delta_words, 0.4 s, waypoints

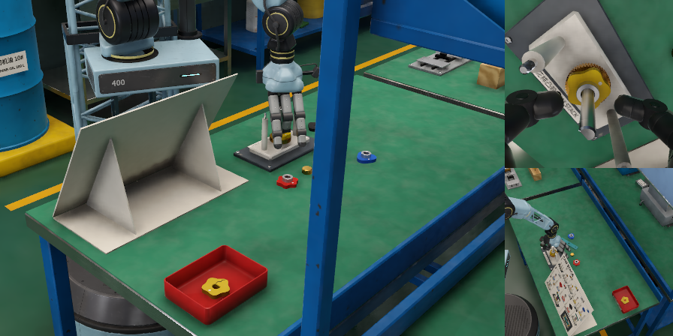R 88 714 1570, 2 100 1, 17 1 -99, 50, tips 0 -37 160, 30 108 169, 0 36 162, -30 109 169. Base. Camera 1640, 1 47 88, 100 -2 0

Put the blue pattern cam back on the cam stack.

R right 6 up 54 near 1 tipaway 0 open 2t500499500i500515488m500501500r500514489 B500500500
